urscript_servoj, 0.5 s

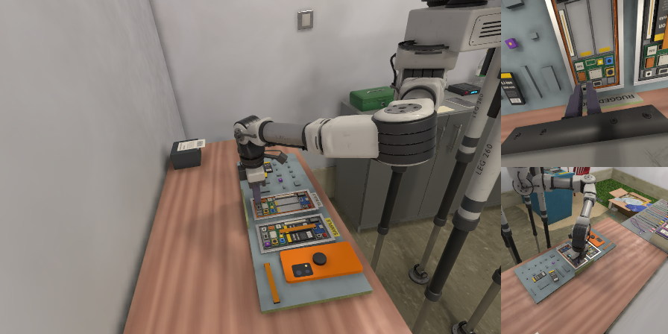R joints -56 94 100 110 89 79 124, 706 13 44, 0 0 -100, -3 100 0, 9. Torso joints 684. Base. Camera 750 642 544, -5 -85 -53, -99 12 -11
servoj([-0.9765, 1.6465, 1.7462, 1.9267, 1.5596, 1.3804, 2.1724])
rq_move(234)
set_torso([0.684])
set_base([0.000, 0.000, 0.0000])

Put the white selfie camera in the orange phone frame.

servoj([-0.9708, 1.6331, 1.7643, 1.9189, 1.5770, 1.3679, 2.1983])
rq_move(240)
set_base([0.000, 0.000, -0.0001])
